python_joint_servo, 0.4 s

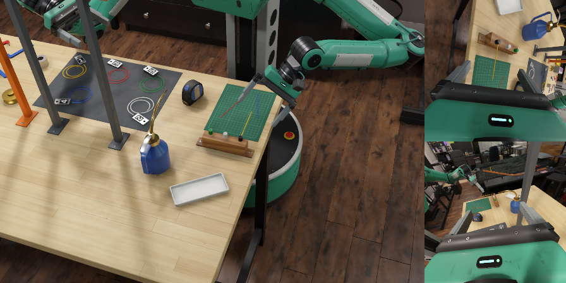R joints 41 28 -6 105 -75 89 -40, 571 -171 284, 5 96 -27, 100 -4 5, 110. L joints -4 62 2 136 -114 65 59, 472 297 90, 54 -42 -73, 12 -82 56, 110. Torso joints 624. Camera 1430 714 1096, -58 -35 -74, -47 88 -5
right.servo_j([0.714, 0.497, -0.101, 1.827, -1.311, 1.547, -0.695])
right.gripper.move(0.110)
left.servo_j([-0.065, 1.082, 0.034, 2.378, -1.997, 1.134, 1.027])
left.gripper.move(0.110)
torso.move(0.624)

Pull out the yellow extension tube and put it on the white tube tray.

left.servo_j([0.022, 1.046, -0.063, 2.333, -2.033, 1.143, 1.020])
left.gripper.move(0.073)
